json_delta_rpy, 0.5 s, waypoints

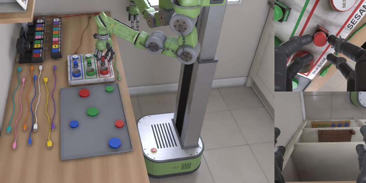R 188 -543 -4, 0 0 -100, 0 100 0, 126, tips 18 -74 147, 18 74 147, -18 74 147, -18 -74 147. L 445 -27 68, 0 0 -100, -87 -50 0, 23, tips 18 19 147, 18 -20 147, -18 -20 146, -18 20 147. Base. Camera 551 1483 1157, -15 -74 -66, -98 17 3

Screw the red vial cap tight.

{"right": {"rotation": {"roll": -0.1, "pitch": 0.0, "yaw": 0.0}}, "left": {"position": {"x": 8.7, "y": 2.5, "z": -1.5}, "rotation": {"roll": -0.4, "pitch": 0.1, "yaw": -31.0}, "grip": 0.01, "thumb": {"thumb_x": 0.0, "thumb_y": -16.4, "thumb_z": -6.2}, "index": {"index_x": 0.0, "index_y": 21.7, "index_z": -7.9}, "middle": {"middle_x": 0.0, "middle_y": 21.0, "middle_z": -7.4}, "ring": {"ring_x": 0.0, "ring_y": -21.2, "ring_z": -8.3}}, "base": {"forward": 0.0, "left": -0.3, "turn_left": 0.0}}
